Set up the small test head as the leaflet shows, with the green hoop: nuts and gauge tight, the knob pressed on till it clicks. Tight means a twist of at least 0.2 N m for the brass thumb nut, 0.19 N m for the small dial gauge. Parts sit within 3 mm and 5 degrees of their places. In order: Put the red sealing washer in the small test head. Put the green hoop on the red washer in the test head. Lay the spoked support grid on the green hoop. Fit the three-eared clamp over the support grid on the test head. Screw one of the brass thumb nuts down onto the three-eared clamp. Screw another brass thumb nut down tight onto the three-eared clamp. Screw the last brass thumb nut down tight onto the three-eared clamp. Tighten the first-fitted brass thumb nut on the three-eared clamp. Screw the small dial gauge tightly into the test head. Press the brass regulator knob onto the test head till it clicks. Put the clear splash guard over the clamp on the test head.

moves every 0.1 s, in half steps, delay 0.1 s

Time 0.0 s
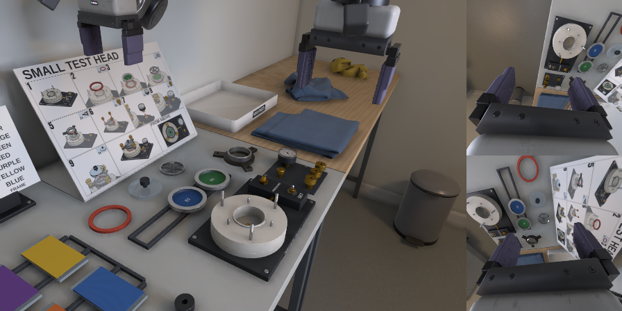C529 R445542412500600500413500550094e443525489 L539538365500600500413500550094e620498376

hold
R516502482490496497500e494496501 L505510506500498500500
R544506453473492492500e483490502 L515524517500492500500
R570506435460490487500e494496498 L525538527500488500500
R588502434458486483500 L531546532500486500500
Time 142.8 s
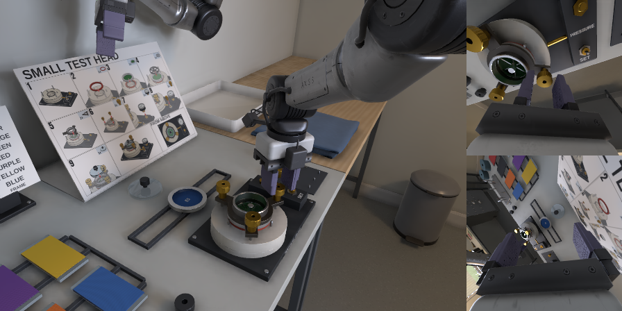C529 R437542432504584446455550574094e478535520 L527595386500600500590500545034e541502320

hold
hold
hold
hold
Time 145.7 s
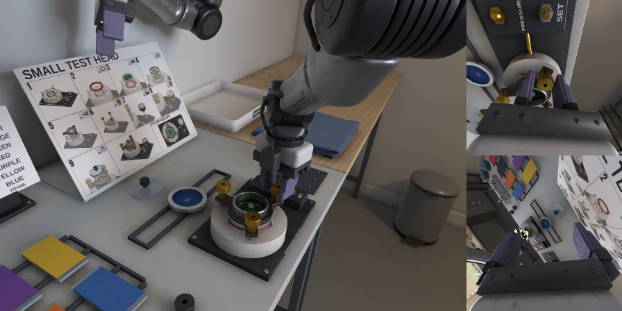C529 R437542432503584446455550574094e478535520 L527596386499600500573501432033e530503319

L502464504500442500532
L507456520500414500500
L512458540501396498500
L515468559501388498500
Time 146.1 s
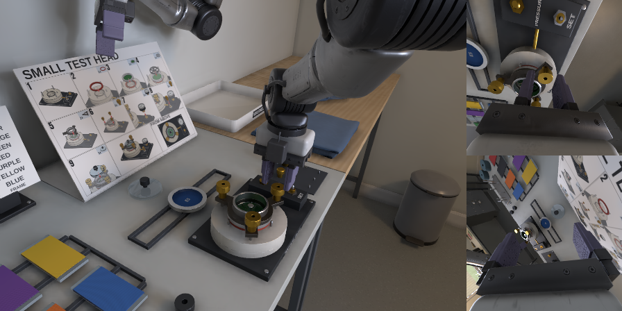C529 R437542432503584446455550574094e477535519 L527590388499600500593501463033e533501318

L517480566500386500500
L518488572500386500500
L519492570500386500500
L516496571500386500500e566542566
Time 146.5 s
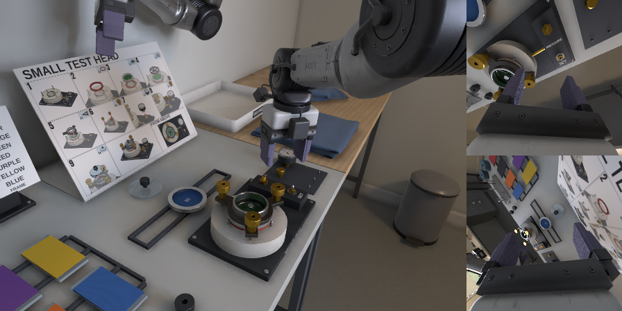C529 R437542432503584446455550574094e477535519 L530585399500600500595500533064e544509326

L519498570500386500500e571538572
L518500572500386500500e579532581
L519502570500386500500e587524590
L518506572500386500500e590516597
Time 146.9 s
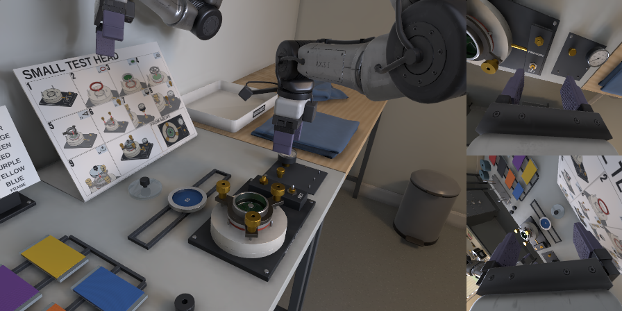C529 R437542432503584446455550574094e477535519 L534584414500600500540500592065e560517341

L518508572500386500500e589508604
L518510572500386500500e586498611
L518512569500386500500e582488616
L516518568499386502500e576480621
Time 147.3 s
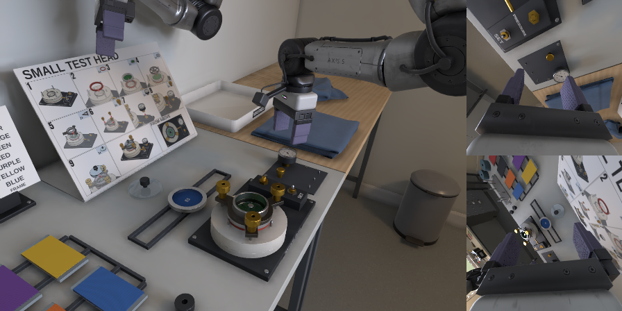C529 R437542432504584446455550574094e477535519 L538586431500600500450500586065e578519363

L516524568499386502500e566474624
L514532561502388501500e553472621
L512542550502394501500e539472613
L508546529500424500500e517484579
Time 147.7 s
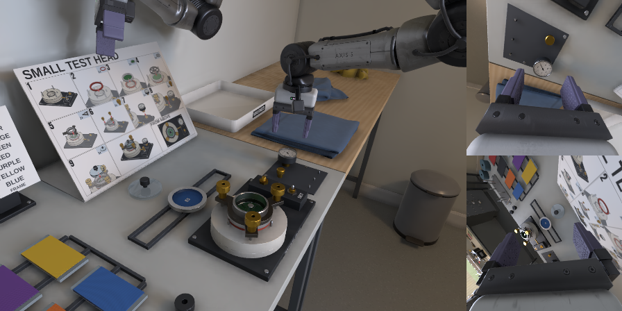C529 R437542432504584446455550574094e478535520 L542591445500600500402500521065e592514389

L503540512500458500500e500498543
L497524500499482502500e496504515
L498508499
hold
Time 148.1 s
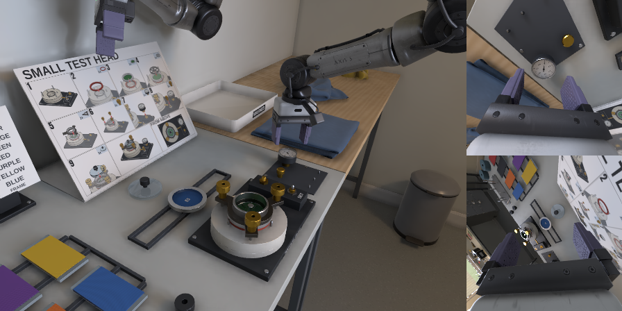C529 R437542432503584446455550574094e478535520 L543599449500600500402500483065e594512400

L500500500
L500504500
L500518500
L500534500
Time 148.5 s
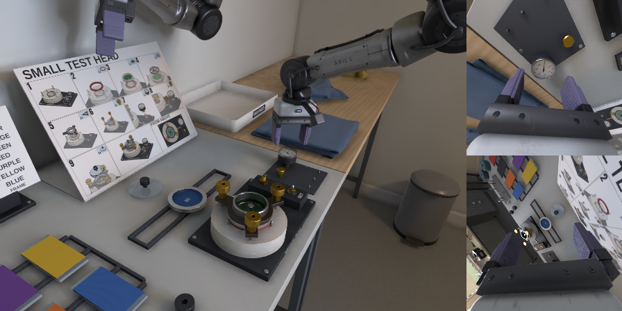C529 R437542432503584446455550574094e477535519 L543600449500600500402500483065e594512400

L500542500
L500542500
L500532500
L500522500
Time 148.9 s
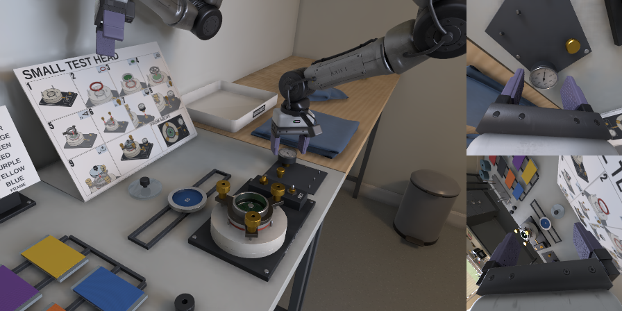C529 R437542432503584446455550574094e477535519 L543607449500600500402500483065e591515401

hold
hold
hold
L500500500500500500475
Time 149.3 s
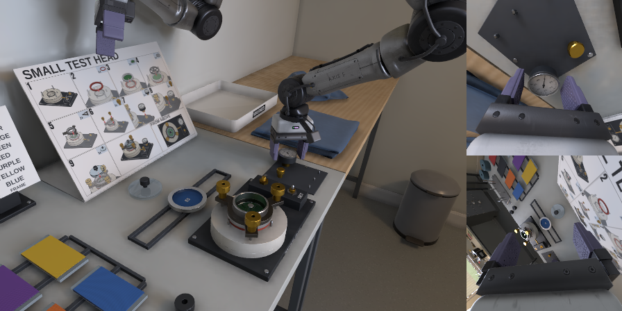C529 R437542432503584446455550574094e477535519 L543611449500600500402500483065e590516402

hold
hold
hold
hold
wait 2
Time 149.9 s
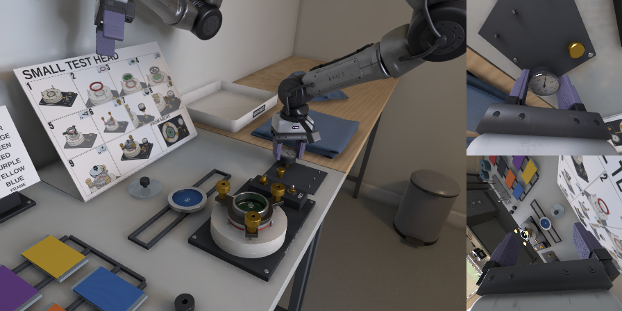C529 R437542432503584446455550574094e477535519 L543611449500600500402500483049e590516402

hold
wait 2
L500476500e507492490
L498450496
L488430476
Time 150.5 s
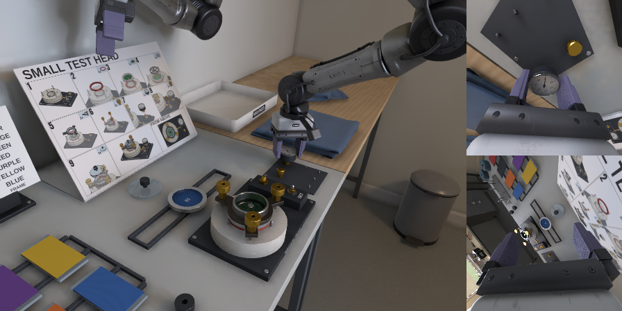C529 R437542432503584446455550574094e478535520 L543609449500600500402500483049e590516401

L477426455
L464436432e513488447
L455452420e499500436
L450468411500500500500
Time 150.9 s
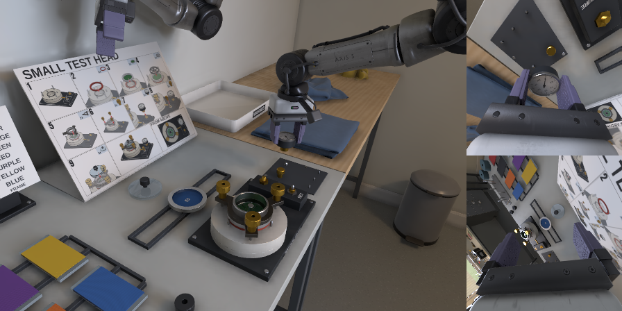C529 R437542432503584446455550574094e478535520 L537593438500600500402500483049e595511394

L448478410
L451488409
L455498415e475512438
L468516443e474514455
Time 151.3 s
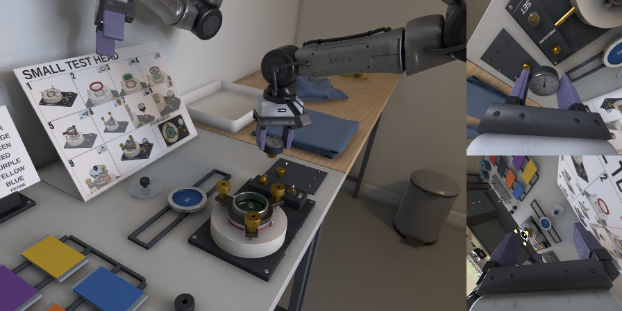C529 R437542432503584446455550574094e478535520 L527589419500600500402500483049e592513381

L484530472
L496524495
hold
hold
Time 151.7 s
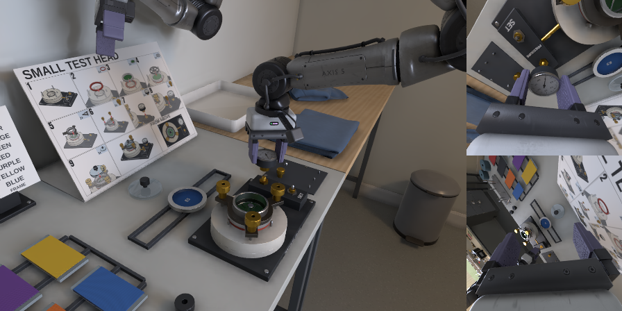C529 R437542432503584446455550574094e477535519 L523594414500600500402500483049e588515375

hold
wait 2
L500512500
L500522500
L500524500
